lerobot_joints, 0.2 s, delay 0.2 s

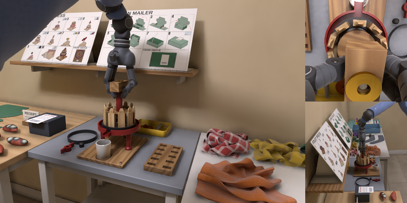R joints 139 18 -122 103 -63 42 66, 708 -17 230, -2 3 -100, -29 96 4, 11, tips 0 -15 175, 15 17 177, -15 19 177. Torso joints 453. Base. Camera 141 -580 395, 79 56 -24, 59 -81 3
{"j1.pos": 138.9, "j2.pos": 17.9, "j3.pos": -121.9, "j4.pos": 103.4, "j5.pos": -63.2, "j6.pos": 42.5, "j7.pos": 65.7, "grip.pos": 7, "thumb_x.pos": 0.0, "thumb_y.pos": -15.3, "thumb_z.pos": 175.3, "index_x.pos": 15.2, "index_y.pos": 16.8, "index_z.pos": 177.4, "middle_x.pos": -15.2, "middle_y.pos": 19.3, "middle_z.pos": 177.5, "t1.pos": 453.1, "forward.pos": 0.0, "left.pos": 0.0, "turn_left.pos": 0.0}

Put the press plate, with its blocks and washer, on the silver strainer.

{"j1.pos": 136.7, "j2.pos": 18.4, "j3.pos": -122.0, "j4.pos": 105.2, "j5.pos": -61.7, "j6.pos": 39.3, "j7.pos": 67.5, "grip.pos": 0, "thumb_x.pos": 0.0, "thumb_y.pos": 2.7, "thumb_z.pos": 167.3, "index_x.pos": 15.2, "index_y.pos": 1.8, "index_z.pos": 171.4, "middle_x.pos": -15.2, "middle_y.pos": 2.3, "middle_z.pos": 170.5, "t1.pos": 454.1, "forward.pos": 0.0, "left.pos": 0.0, "turn_left.pos": 0.0}
